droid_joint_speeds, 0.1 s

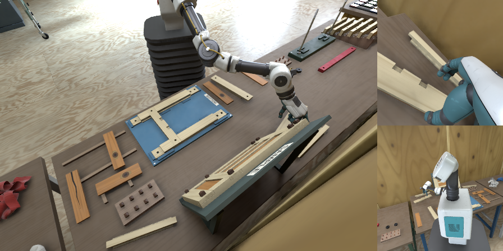R joints 19 55 58 36 -55 27, 420 -732 892, 0 0 -100, 68 -74 0, 71, tips 15 4 124, 23 90 125, 6 90 126, -10 41 66, -21 39 59. Torso joints 377. Base. Camera -57 -1206 1560, 3 62 -79, 99 -12 -6

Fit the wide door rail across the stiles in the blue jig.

[0.23, -0.29, -0.03, -0.37, -0.10, 0.07, 0.26, 0.000, 0.000, 0.000, 0.000, 0.000, 0.000, 0.000, 0.000, 0.000, 0.000, 0.000, 0.000, 0.000, 0.000, 0.000, 0.000, 0.000, 0.000, 0.00]
